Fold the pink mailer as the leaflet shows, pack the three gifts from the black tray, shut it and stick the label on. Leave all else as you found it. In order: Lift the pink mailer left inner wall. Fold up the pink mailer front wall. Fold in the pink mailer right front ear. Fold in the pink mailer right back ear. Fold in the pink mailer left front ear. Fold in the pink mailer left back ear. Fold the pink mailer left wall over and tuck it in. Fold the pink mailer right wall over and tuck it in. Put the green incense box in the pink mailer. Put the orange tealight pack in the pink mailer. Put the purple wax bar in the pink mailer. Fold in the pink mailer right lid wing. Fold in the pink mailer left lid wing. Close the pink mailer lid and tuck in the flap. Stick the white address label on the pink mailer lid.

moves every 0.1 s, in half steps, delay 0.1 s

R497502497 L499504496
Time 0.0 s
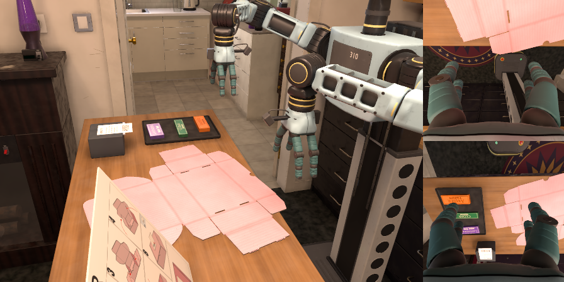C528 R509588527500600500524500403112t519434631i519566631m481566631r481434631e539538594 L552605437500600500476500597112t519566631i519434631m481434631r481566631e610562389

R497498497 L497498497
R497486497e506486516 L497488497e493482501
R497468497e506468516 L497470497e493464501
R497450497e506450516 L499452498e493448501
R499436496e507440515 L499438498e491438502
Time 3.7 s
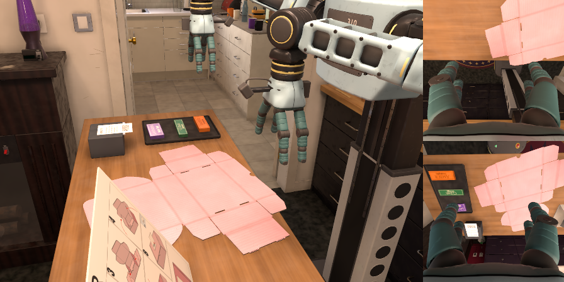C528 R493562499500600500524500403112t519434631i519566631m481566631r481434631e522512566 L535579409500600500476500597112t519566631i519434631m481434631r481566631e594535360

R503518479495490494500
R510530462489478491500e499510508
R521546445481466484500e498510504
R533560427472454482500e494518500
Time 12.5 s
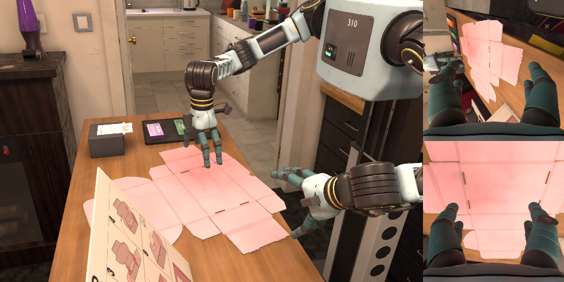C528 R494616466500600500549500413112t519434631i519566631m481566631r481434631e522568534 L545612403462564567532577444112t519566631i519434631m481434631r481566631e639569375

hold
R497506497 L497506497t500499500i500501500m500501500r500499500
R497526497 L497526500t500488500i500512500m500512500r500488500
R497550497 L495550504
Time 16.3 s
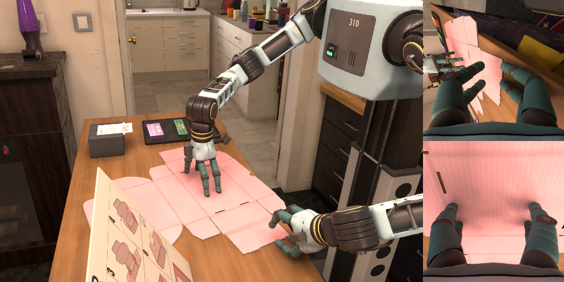C528 R494640466500600500549500413112t519433631i519567631m481567631r481433631e527575531 L543637408462564566531577444025t519519630i519478631m481478631r481519630e634579380

L484508519t500506502r500506501
L489508515502500499500r500505502
Lt500505502
Rt500504501i500499501 Lr500504502
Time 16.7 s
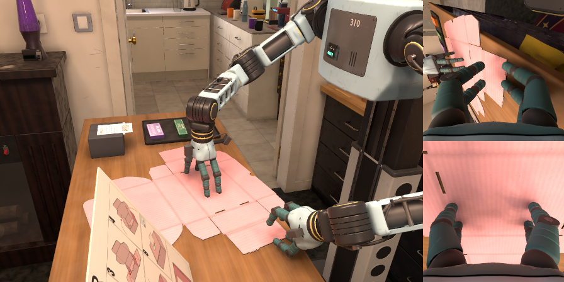C528 R494640466500600500549500413112t519433631i519566631m481566631r481433630e527575531 L542636409462565566532576443028t519522631i519478631m481478631r481523631e633579379

Rr500504502 L491514511
Rm500499501r500505502
Rt500504502 L492512509
Rm500499501 L494506508r500502501
Rt500505502r500505502 L492498506
L492490506
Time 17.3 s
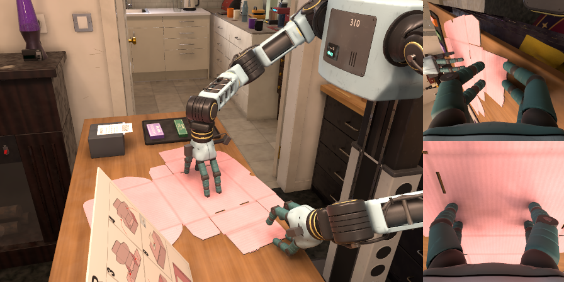C528 R494640466500600500549500413112t519433631i519566631m481566631r481433631e527575531 L542636409463566565532575443030t519524632i519478631m481478631r481524631e633578379

Rr500505502 L492480509
L491470511t499498500r500497500
L487462516t499496499r500495499
Rr500505502 L483458523t500493498i500504499m500504499r500492498
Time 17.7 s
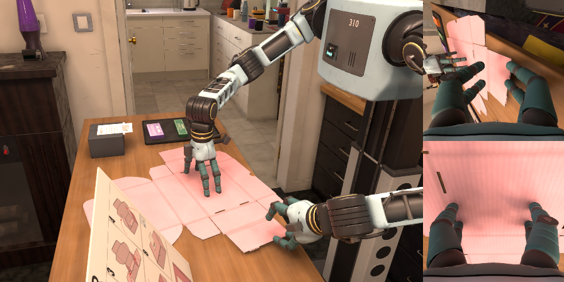C528 R494640466500600500549500413112t519434631i519567631m481567631r481434631e527575531 L541632410463566566532576443035t519529633i519478631m481478631r481529633e634577377

Rm500498501 L479458531t500490497i500509498m500509498r500487496
L474462538t500489497i500510497m500510497r500486496
Ri500498501 L474474538t500491498i500508498m500508498r500487497
L478486529t500493499i500506498m500506498r500490498
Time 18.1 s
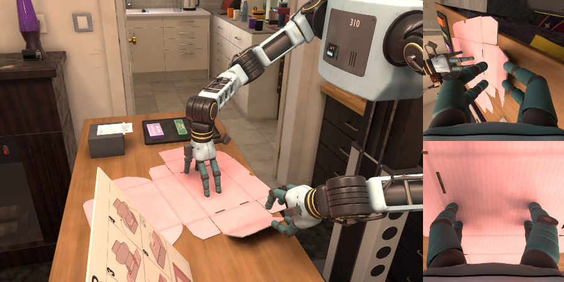C528 R494640466500600500549500413112t519434631i519566631m481566631r481433631e527575531 L539624414463566565532575443017t519519629i519486629m481486629r481519629e632575376

L492494506t500499501i500501500m500501500r500495500
L507498478505500503500t500503502i500497501m500497501r500500501
Rt500504502i500497501 L522510452507500502500t500508503i500489503m500489503r500509503
Rm500497501 L531532434507500502500
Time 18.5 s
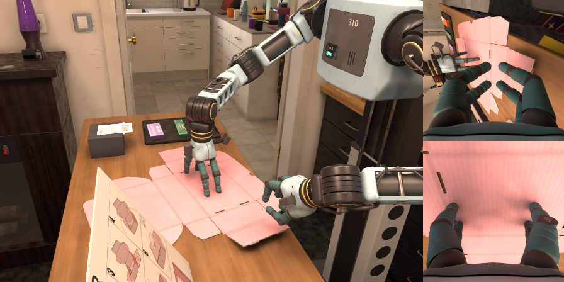C528 R494640466500600500549500413112t519434631i519567631m481567631r481434631e527575531 L539622415462564567531577444014t519517630i519487629m481487629r481514629e634575376

L528556437508500503500t500504501
L519572452508500503500
Rr500506502 L509566471508500503500i500498500r500502500
L503546485m500499500
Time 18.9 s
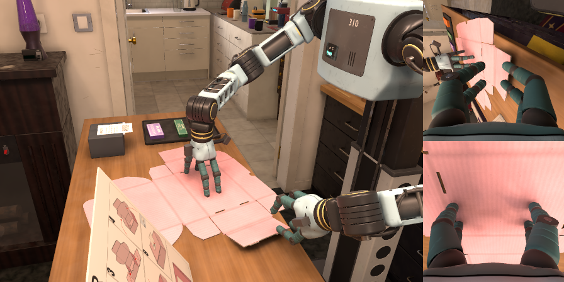C528 R494640466500600500549500413112t519434631i519566631m481566631r481434631e527575531 L544629406461560570530580448027t519522631i519478631m481478631r481522631e636578379

hold
hold
hold
Ri500497502
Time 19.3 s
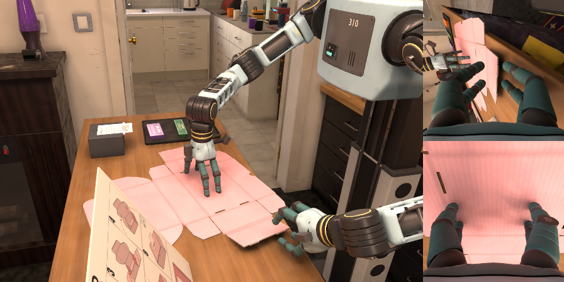C528 R494640466500600500549500413112t519434631i519566631m481566631r481434631e527575531 L544633405460559570529581449028t519522631i519477631m481478631r481523631e635579380

Rm500497501
hold
L495506494
L495508494
hold
Ri500496501 L493506495
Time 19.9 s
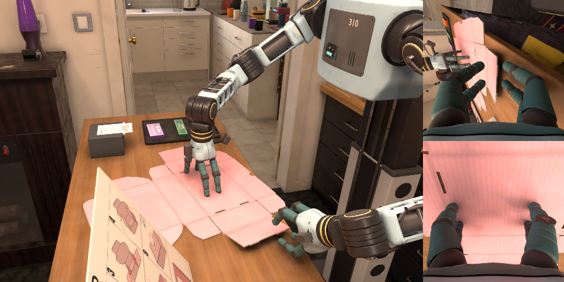C528 R494640466500600500549500413112t519434631i519566631m481566631r481434631e527575531 L544633405460559570529581449028t519522631i519477631m481478631r481523631e635579380

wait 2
Rt500505501
Ri500496501 L495508497
L490514501504500502500
L484522506507498505500
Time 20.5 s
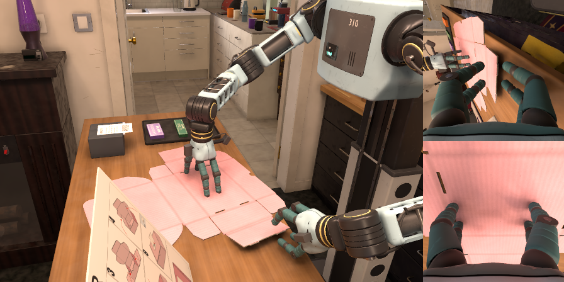C528 R494640466500600500549500413112t519434631i519566631m481566631r481434631e527575531 L544633405460559570529581449028t519522631i519477631m481478631r481523631e635579380

L479522518
R497516497 L474518528505500503500
R497492497m500497502 L472510535505500503500
R497460500502500499500 L475506532508500503500
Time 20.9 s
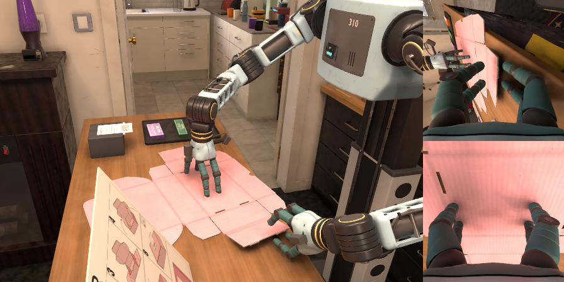C528 R494640466500600500549500413112t519434631i519566631m481566631r481434631e527575531 L542635408459556572528583451029t519522631i519477631m481478631r481523631e633582382

R497410503t500503502 L480498525515500508500
R496368514500500500500t500498500i500501500m500499500r500499500 L489494518520500512500
R495362549497504500500t500496499m500502499r500496499 L495498510524500513500
R492378580495508497500i500503500 L497506505526500515500
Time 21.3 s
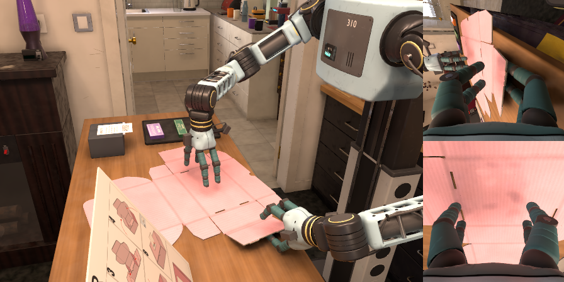C528 R494625467500600500549500413111t519437632i519564632m481564632r481438633e523571537 L538634413457548576524588458029t519522631i519477631m481478631r481523631e632586386

R491422576i500502500m500502499r500497499 L496510501519500510500
R492460546
hold
hold
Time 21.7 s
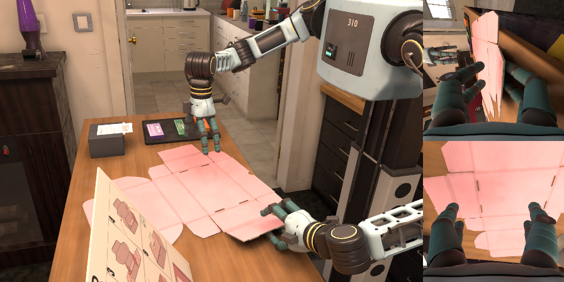C528 R493612478500600497546497411112t519434631i519566632m481566631r481434632e522569546 L538634414454539580519592466029t519522631i519477631m481478631r481522631e631588388

Lt500501499
hold
R492492525499502498500t500511500i500488500m500488500r500512500 Lt500495500i500505500m500505500r500495500
R490472574495508497500t500512500 L497510500504500502500t500496500
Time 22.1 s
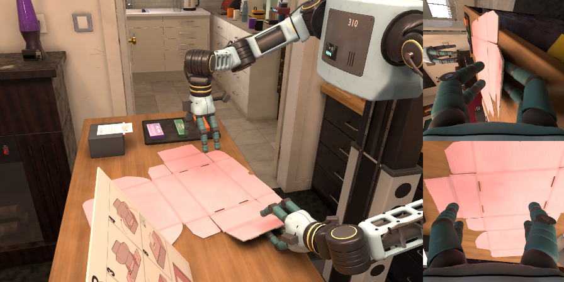C528 R493612478501600497546497411112t519434631i519566632m481566631r481434632e522568546 L538634414454539580519592466027t519521631i519477631m481478631r481521631e631588388

R486460622492512497500t500510499i500490499m500489499r500510499e523482638 L497510500t500496500m500505500r500495500
R484458653490514495500t500508499i500491499m500491499r500509499 Lt500495500i500505500m500505500r500495500
R484470669490516495500t500504499i500497499m500496499r500503499 Lm500505500r500495500
R484486672489516493500t500503500i500496500m500496500r500504500 Lt500496500i500505500m500505500r500495500
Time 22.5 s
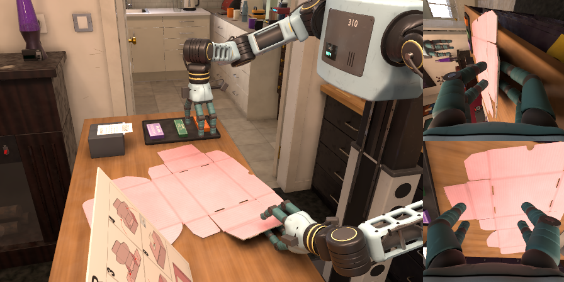C528 R491606497502600492540492409086t519449631i519552631m481551631r481449631e526566567 L538635414454538580519592467015t519514631i519483631m481484631r481515631e630588388

R485498673489516493500t500503500i500496500m500495500r500504500 Lt500495500i500505500m500505500r500495500
R485506673489516493500t500501500i500498500m500499500r500502500 Lt500495500i500505500m500505500r500495500
R485508673490516495500i500499500 Lt500495500i500505500m500505500r500495500
R483510675490516495500 Lt500495500i500505500m500505500r500495500
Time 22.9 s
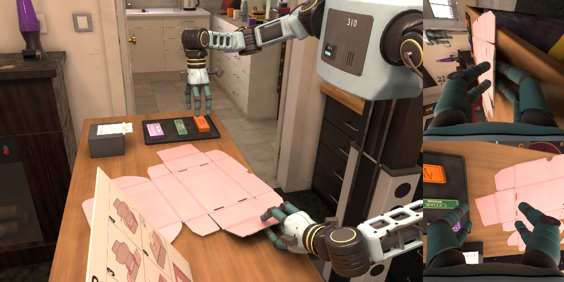C528 R489605525504599485532484406081t519452631i519549631m481548631r481452631e538560589 L538635414454537581518593468004t519509631i519489631m481490631r481509631e630588389

R486508646492514497500 Lt500496500i500505500m500505500r500495500
R490504593 Lt500496498i500506497m500507497r500493497
R494502542 Lt500486492i500521488m500522487r500478487
R495502510502502499500 Lt500478485i500533477m500533476r500467475
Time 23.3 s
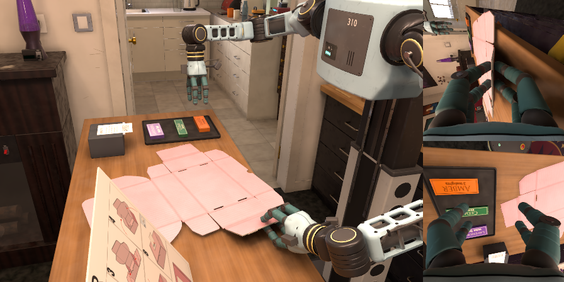C528 R487606547505598480525479405081t519452631i519549631m481549631r481452631e547553598 L538635414454537581518593468000t519507631i519492631m481492632r481507632e630588389

Lt500476483i500535473m500536472r500464471
Lt500477485
Lr500465473
Li500534474
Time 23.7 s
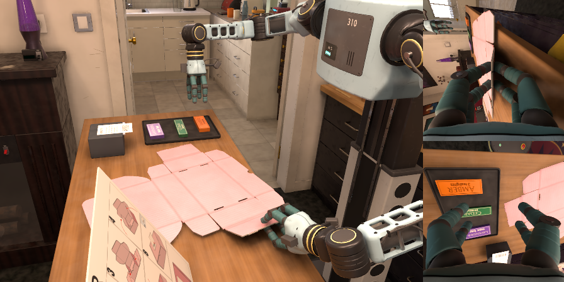C528 R487606548505598480524480405081t519452631i519549631m481549631r481452631e547553598 L538635414454537580518593468000t519505630i519493630m481493631r481505631e630588389

hold
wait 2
L500504497
hold
hold
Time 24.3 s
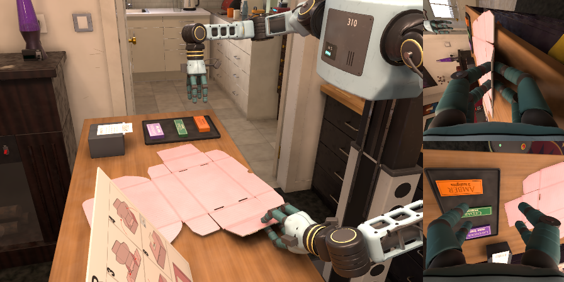C528 R487606548505598480524480405081t519452631i519549631m481549631r481452631e547553598 L538635414454537580518593468000t519505630i519493630m481493631r481505631e631588389

hold
hold
L497484490513502478500
L495462485526504457500e482478463
L492448478539504441500e465474453
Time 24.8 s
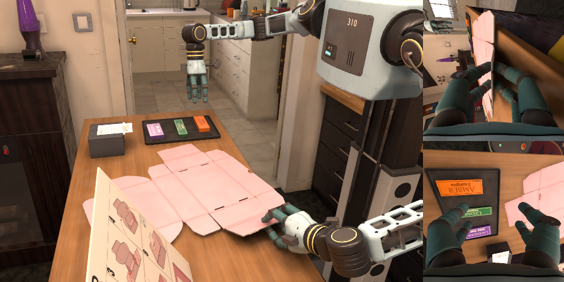C528 R487606548505598480524480405081t519452631i519549631m481549631r481452631e547553598 L538634414454537581520593469000t519505630i519493630m481493631r481505631e630588388

L488448476545504433500
L484454472549500432500
L481460472551498433500
L478466471551496433500
